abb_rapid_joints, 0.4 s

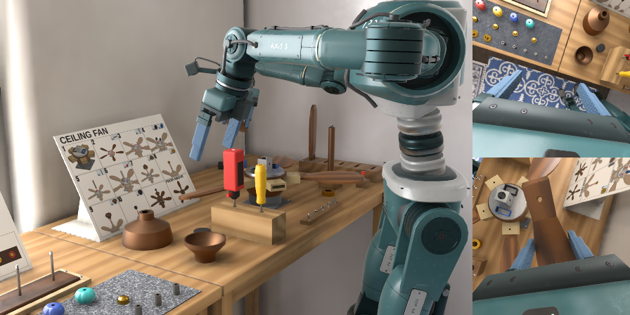R joints 29 59 -8 66 85 -96 -104, 463 -503 1006, 18 46 -87, 98 -2 19, 64. L joints 103 74 -101 119 87 -71 20, 446 297 1102, 31 -15 -94, -42 -91 0, 110. Torso joints 503. Base. Camera 314 1450 1358, 7 -97 -23, -100 -7 -1
T_ROB_R: MoveAbsJ [29.3,59.5,-7.8,65.8,84.8,-96.3,-104.2], vmax, fine, tool0;
T_ROB_R: g_MoveTo 64.2;
T_ROB_L: MoveAbsJ [102.7,74.1,-100.7,118.5,87.0,-70.7,20.2], vmax, fine, tool0;
T_ROB_L: g_MoveTo 109.8;
Set_torso [503.3];
Set_base [0.0,0.0,0.0];

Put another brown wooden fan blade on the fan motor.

T_ROB_R: MoveAbsJ [47.8,49.8,-24.8,56.4,69.7,-99.7,-126.2], vmax, fine, tool0;
T_ROB_R: g_MoveTo 54.4;
T_ROB_L: MoveAbsJ [102.7,74.2,-100.7,118.5,87.0,-70.7,20.1], vmax, fine, tool0;
T_ROB_L: g_MoveTo 110.0;
Set_base [0.2,-0.1,0.0];
